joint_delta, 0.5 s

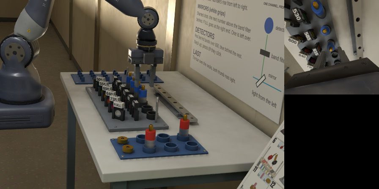R joints 16 29 92 0 58 74, 468 -118 97, 1 -1 -100, 100 0 1, 42. Torso joints 484. Base. Camera 37 -1519 505, 28 91 -29, 96 -27 6

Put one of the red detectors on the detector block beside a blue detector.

R617549364501588382500 B500500500
